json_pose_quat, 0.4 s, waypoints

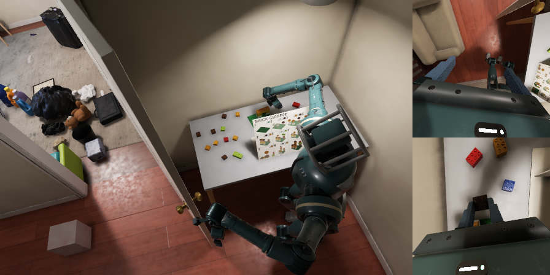R 245 -641 104, -38 -28 -88, -58 82 -1, 30. L 431 367 491, 0 0 -100, 0 -100 0, 110. Base. Camera 271 639 1625, 23 -52 -82, -97 -21 -14
{"right": {"position": [0.245, -0.641, 0.104], "rotation": [0.231, 0.294, -0.925, 0.077], "gripper": 0.030}, "left": {"position": [0.431, 0.367, 0.491], "rotation": [0.000, -1.000, 0.000, 0.000], "gripper": 0.110}, "base": [0.000, 0.000, 0.000]}

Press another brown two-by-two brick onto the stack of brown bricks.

{"right": {"position": [0.354, -0.538, 0.104], "rotation": [0.233, 0.272, -0.931, 0.069], "gripper": 0.000}}
